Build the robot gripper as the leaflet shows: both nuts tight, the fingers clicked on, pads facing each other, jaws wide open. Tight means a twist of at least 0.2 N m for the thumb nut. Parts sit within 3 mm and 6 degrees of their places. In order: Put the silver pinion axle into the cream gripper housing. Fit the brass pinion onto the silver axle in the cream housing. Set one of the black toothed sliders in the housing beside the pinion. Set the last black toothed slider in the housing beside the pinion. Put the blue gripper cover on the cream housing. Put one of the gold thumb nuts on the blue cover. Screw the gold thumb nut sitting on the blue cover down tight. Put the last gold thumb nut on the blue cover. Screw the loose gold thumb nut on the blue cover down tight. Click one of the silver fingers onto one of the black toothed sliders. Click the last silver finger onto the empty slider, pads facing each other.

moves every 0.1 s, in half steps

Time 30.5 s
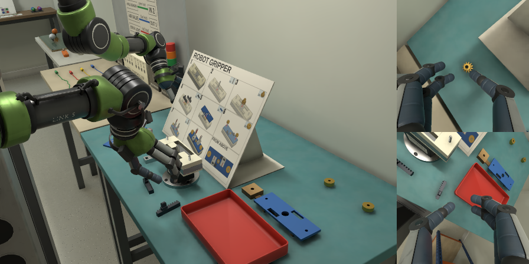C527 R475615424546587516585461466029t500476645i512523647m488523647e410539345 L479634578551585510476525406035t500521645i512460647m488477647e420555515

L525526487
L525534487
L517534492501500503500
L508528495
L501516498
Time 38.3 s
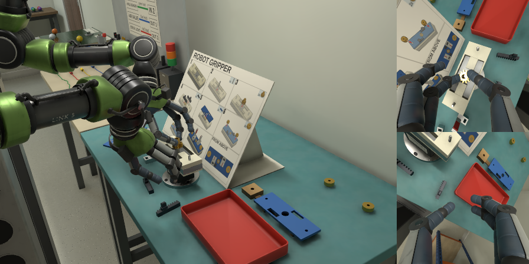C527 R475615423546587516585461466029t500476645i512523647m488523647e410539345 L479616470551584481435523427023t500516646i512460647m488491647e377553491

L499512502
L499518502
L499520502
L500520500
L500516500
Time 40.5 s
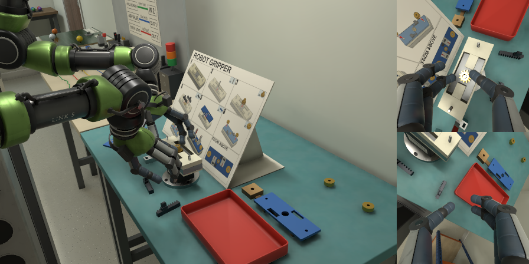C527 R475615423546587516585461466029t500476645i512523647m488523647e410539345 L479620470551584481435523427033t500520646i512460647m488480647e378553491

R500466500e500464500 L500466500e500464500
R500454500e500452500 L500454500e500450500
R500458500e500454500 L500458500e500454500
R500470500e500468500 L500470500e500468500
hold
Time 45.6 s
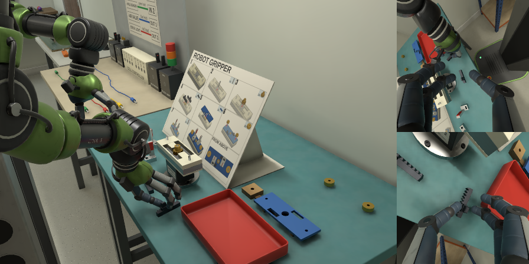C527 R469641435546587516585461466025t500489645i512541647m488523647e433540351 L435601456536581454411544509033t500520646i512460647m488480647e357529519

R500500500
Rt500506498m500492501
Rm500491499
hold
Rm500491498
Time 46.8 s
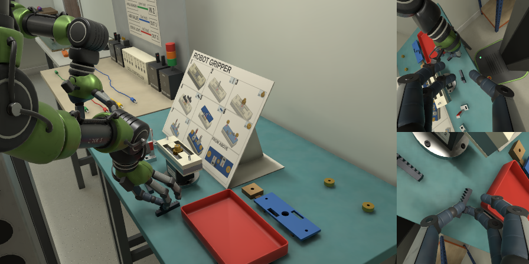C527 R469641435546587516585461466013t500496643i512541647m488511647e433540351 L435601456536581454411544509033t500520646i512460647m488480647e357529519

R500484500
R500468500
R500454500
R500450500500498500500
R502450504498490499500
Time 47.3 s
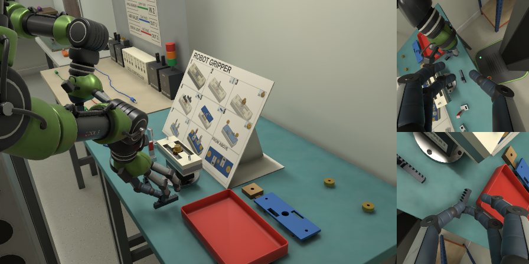C527 R469634435546587516586461466013t500496643i512541647m488511647e432539348 L435601456536581454411544509033t500520646i512460647m488480647e357529519

R505450508497480498500
R510438518496460495500
R513426525496444495500
R517416532495432492500
R520418539495426492500
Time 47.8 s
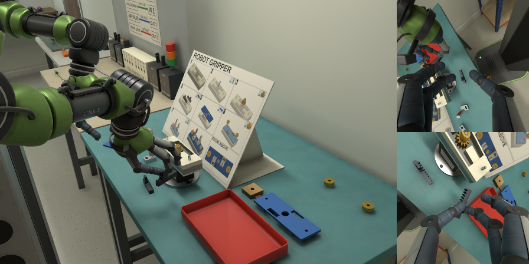C527 R471619440542586528590458497013t500496643i512541647m488511647e428538349 L435601456536581454411544509033t500520646i512460647m488480647e357529519

R526432552495422492500
R533454567497422491500
R539476580497422491500
R544492587499422490500
R541510584499424490500
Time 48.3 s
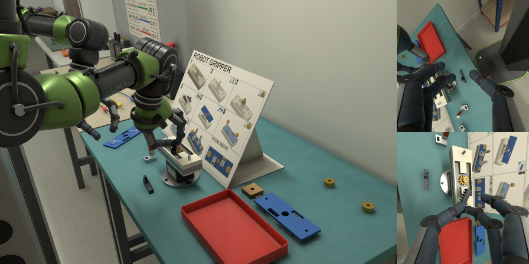C527 R478609456524585548572452550013t500496643i512541647m488511647e432545365 L435601456536581454411544509033t500520646i512460647m488480647e357529519

R534524569501426491500
R523534546502438494500
R513534525502452494500
R505526508500472496500
R501516503502484497500
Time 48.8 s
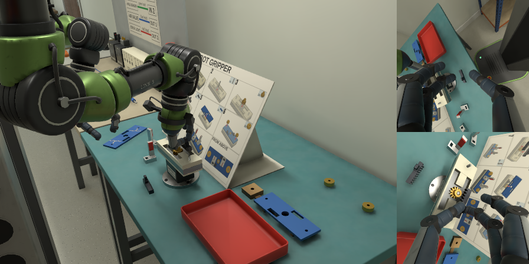C527 R483616466505584555541448575013t500496643i512541647m488511647e440548378 L435601457536581453411544509033t500520646i512460647m488480647e357529519

R500506500501494498500
hold
hold
hold
hold
R499502497506498499500
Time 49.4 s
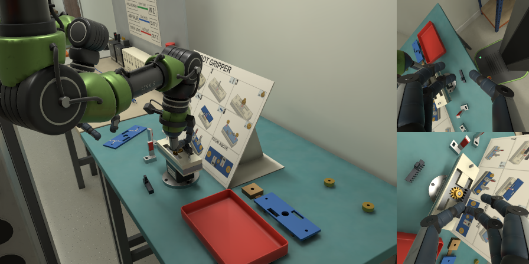C527 R483617466504583555538448576013t500496643i512541647m488511647e440548378 L435601456536581453411544509033t500520646i512460647m488480647e357529519

R501504498509494497500
R501506498511494498500
R499508497508494498500
R499508497504498500500
R501506498501498503500
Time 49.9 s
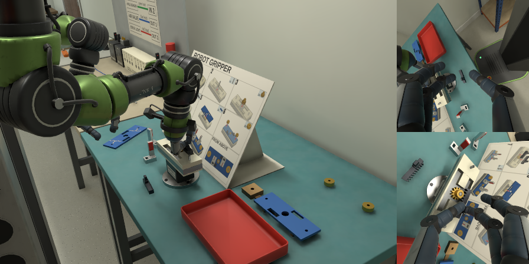C527 R483618466503580560534443574013t500496643i512541647m488511647e438548377 L435601456536581454411544509033t500520646i512460647m488480647e357529519

R503504499497500508500
R503502499495500511500
R503502502494500513500
R505504503491500513500
R503506502491500513500
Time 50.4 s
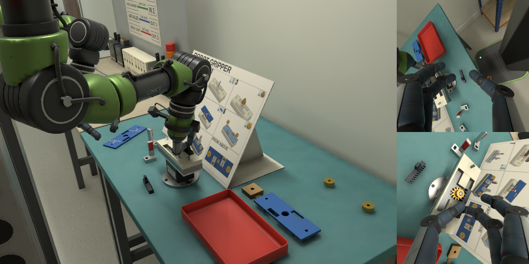C527 R484619467496582557539448576013t500496643i512541647m488511647e441549381 L435601456536581453411544509033t500520646i512460647m488480647e357529519

R504504500492500512500
R503506499496500509500
R503506499497500505500
R502506497498500503500
hold
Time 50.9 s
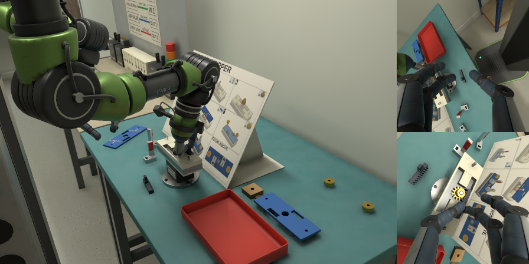C527 R484621467491584554542454578013t500496643i512541647m488511647e444549385 L435601456536581453411544509033t500520646i512460647m488480647e357529519

hold
R499500497
hold
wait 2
Rt500491503m500508500
Rt500484505m500506499
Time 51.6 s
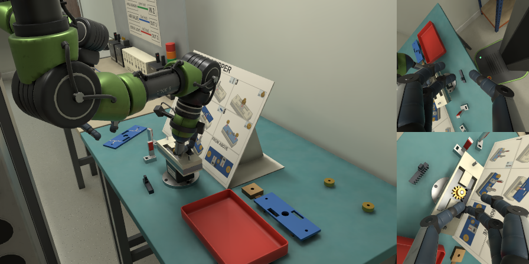C527 R484621466490584554542454578017t500493644i512541647m488513647e444549385 L435601457536581453411544509033t500520646i512460647m488480647e357529519

Rt500481506m500506499
Rt500480505m500508499
R498504496500500500500t500479505m500507501
Rt500479505
Rm500502501
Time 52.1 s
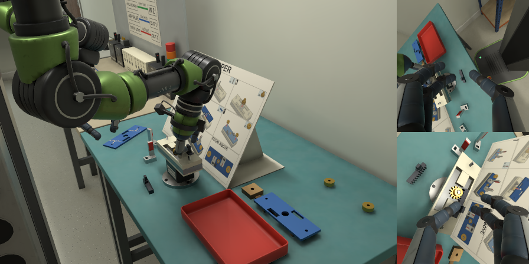C527 R485620467491583555542453578028t500487646i512541647m488522647e444549385 L435601457536581453411544509033t500520646i512460647m488480647e357529519

Rt500482505
Rt500484504
Rt500486504
Rt500487504
Rt500489503
Rt500489503
R494506494t500490503 L503502499
R494494494 L515520507
R498478492t500490503 L531544515
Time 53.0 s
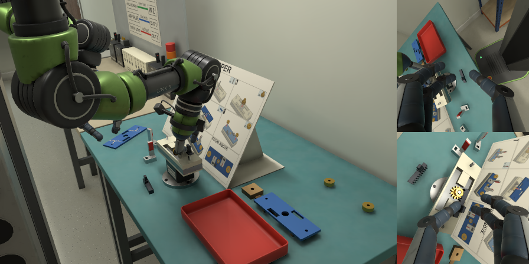C527 R485619467491584554542454578029t500485647i512541647m488522647e444549385 L437603457536581453411545509033t500520646i512460647m488480647e356529517

R507462485t500491502 L549574524
R521456478t500500499 L562594533
R546468458t500507498 L566608538
R569484440t500509498 L565608539
R589496424 L552592531
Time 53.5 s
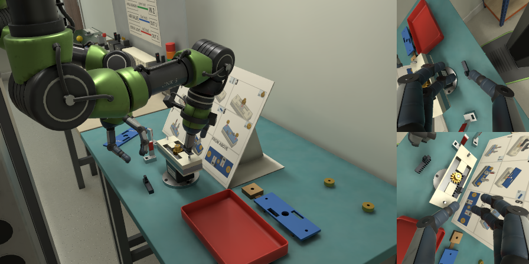C527 R494612458490583554542454578028t500486647i512541647m488522647e442549384 L451625465536581453411545509033t500520646i512460647m488480647e366539496

R596502417t500504499 L538568522
R595506416m500500499 L520542513
R587510420 L508522505
R571514434
R554514449
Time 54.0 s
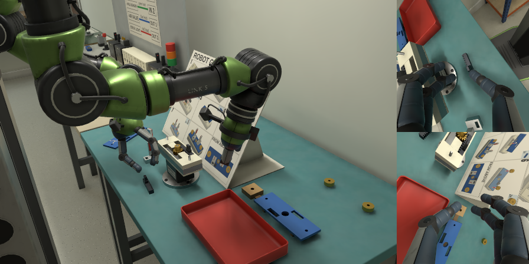C527 R513614441490583555542454578025t500489646i512541647m488522646e447549389 L455633467535581453411544509033t500520646i512460647m488480647e373542493

R531510470
hold
hold
hold
hold
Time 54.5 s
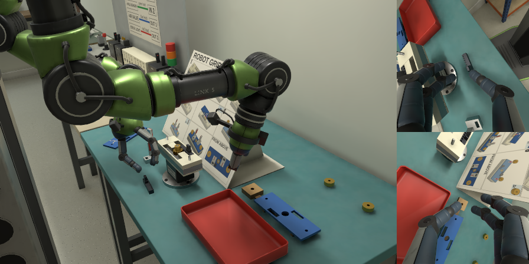C527 R516615438491584554542454578025t500489646i512541647m488522646e450549390 L455633467536581453411544509033t500520646i512460647m488480647e373542493

hold
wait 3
Lt500491500m500497500
hold
Lt500492500
hold
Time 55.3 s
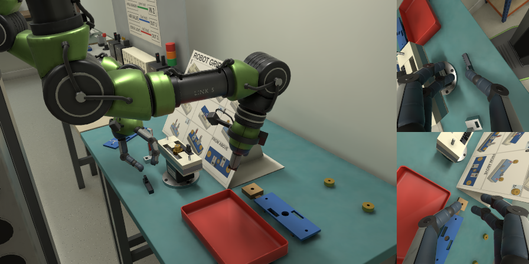C527 R516615438491584554542454578025t500489646i512541647m488522646e450549390 L455633467536581454411544509026t500512646i512460647m488478647e373542493

hold
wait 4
L495508490
L490516482
L488528478
L490534479
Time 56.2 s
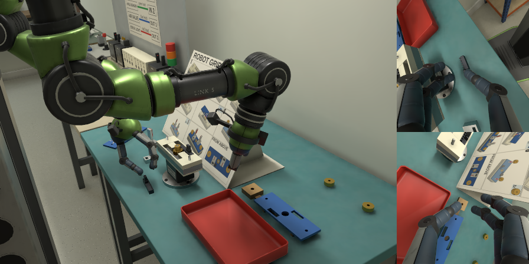C527 R516615438491584554542454578025t500489646i512541647m488522646e450549390 L454635465536581454411544509025t500511646i512460647m488477647e373542495

L493534486
L497528493
hold
L498506499
hold
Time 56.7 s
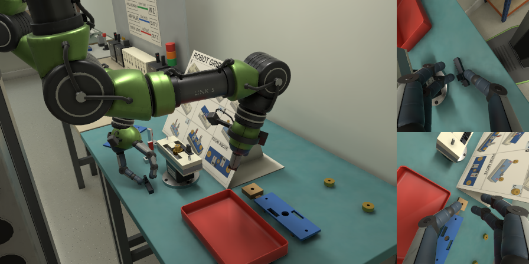C527 R516615438491584554542454578025t500489646i512541647m488522646e450549390 L453641463536581454411544509025t500511646i512460647m488477647e376543496

hold
Lt500493497m500507501
hold
Lm500508501
Lt500497499m500509499
hold
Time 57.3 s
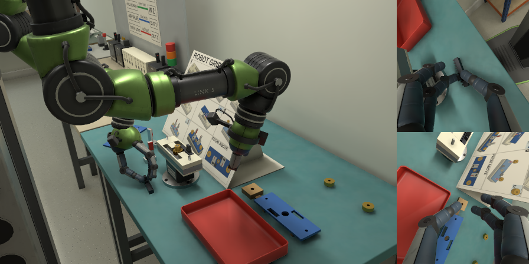C527 R516615438491584554542454578025t500489646i512541647m488522646e450549390 L453641463536581454411544509014t500504643i512460647m488486648e376543496

Lm500508498
Lt500498499m500511497
Lt500497499m500512496
Lt500496498m500513495
Lm500514494
Lt500494497
Lt500493496
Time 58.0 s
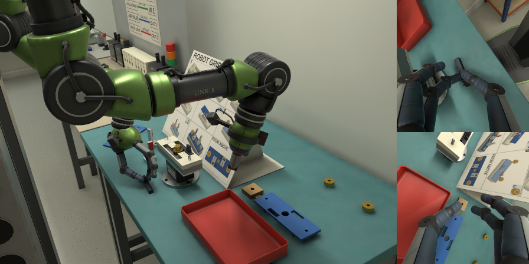C527 R516615438491584554542454578025t500489646i512541647m488522646e450549390 L453641463536581454411545509013t500504643i512460647m488489647e376543496

hold
L498498499
L498484499500498500500
L498464499
L500432500498496503500
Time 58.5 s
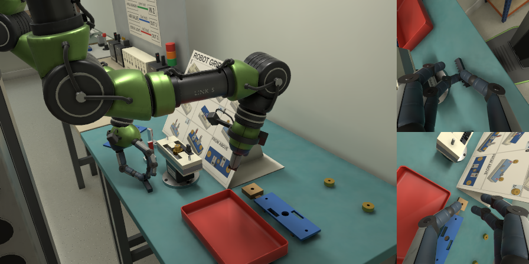C527 R516615438491584554542454578025t500489646i512541647m488522646e450549390 L453638463536581454411544509012t500504643i512460647m488489647e374542497

L502406501497496508500
L513390506495494511500
L525392513494492513500
L554420527493490515500
L575454539493490515500
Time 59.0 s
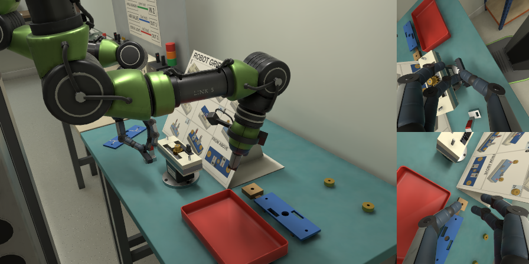C527 R516615438491584554542454578025t500489646i512541647m488522646e450549390 L457616465531582453407537502012t500504643i512460647m488489647e373542493

L576484541492492512500
L561502534495494508500
L536508521497496505500
L517506511
R496498500 L505500503
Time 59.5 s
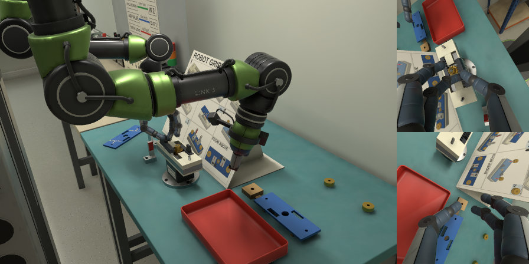C527 R516616438491584554542454578025t500489646i512541647m488522646e450549390 L470616472528582451405531497012t500504643i512460647m488489647e387546489

hold
hold
hold
hold
L500502500498500496500
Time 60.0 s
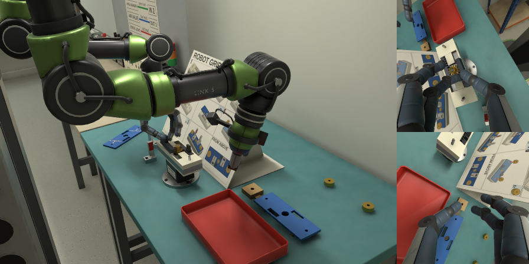C527 R516615438491584554542454578025t500489646i512541647m488522646e450549390 L470616472528583451405531497012t500504643i512460647m488489647e387547490

L501504503495500492500
L501506503495502490500
L501508503497502491500
L502508501
L502508501500500496500
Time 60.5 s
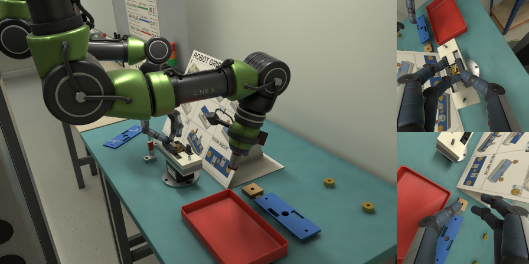C527 R516615438491584554542454578025t500489646i512541647m488522646e450549390 L471617473532579448407536497012t500504643i512460647m488489647e386546489

L500506500502500494500
L496504500503500492500
L494502498505500492500t500499501m500502499
L494502498508500488500m500503498
L495504497508500488500t500497500m500504497
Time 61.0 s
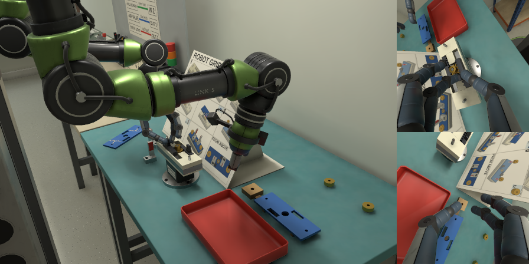C527 R516615438491584554542454578025t500489646i512541647m488522646e450549390 L471618473537579451409541498014t500505644i512460647m488488648e383546489

L493504496506500487500t500495498m500506496
L493506496506500487500t500494497m500508496
L494506498506500487500t500493496m500510496
L496508500
L497506501503500495500
